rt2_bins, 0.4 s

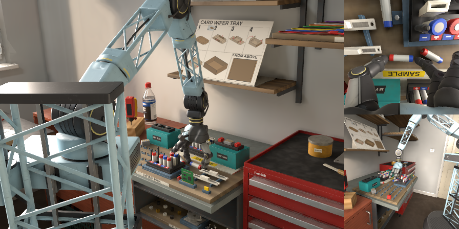R 645 -237 904, 0 1 -100, 64 77 1, 71, tips 0 -48 176, 30 125 157, 0 46 178, -30 125 157. Base. Camera -934 -416 1633, 94 16 -31, 16 -99 -4

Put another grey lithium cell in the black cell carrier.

0 128 128 126 128 128 128 176 128 129 128 128 128 128 128 123 128 128 128 128 128 128 128
